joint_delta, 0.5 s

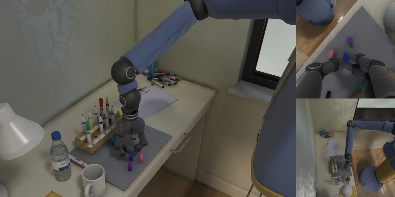R joints 74 31 -107 104 -69 -20 125, 631 -105 54, 0 -1 -100, 80 60 0, 3, tips 0 -15 176, 15 15 178, -15 7 177. Torso joints 863. Base. Camera 151 670 922, 39 -74 -56, -87 -48 3

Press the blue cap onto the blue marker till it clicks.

R520507515528471515524497t500502499i500496499m500500500 B500500500
